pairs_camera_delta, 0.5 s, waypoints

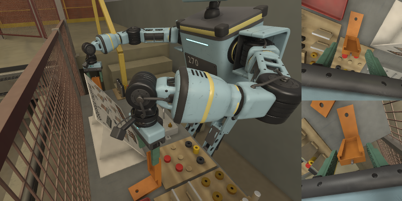R -370 -137 1084, 4 86 51, -99 9 -7, 66. L -8 153 477, 5 85 52, -52 -42 74, 66. Base. Camera 546, -4 -85 -52

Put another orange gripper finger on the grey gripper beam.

R: position x=+0 y=+5 z=+4 rotation rx=-0.1 ry=-0.4 rz=-0.2 grip=-40 | L: position x=+0 y=-1 z=+0 | base forward=-1 left=+0 turn_left=+0.0
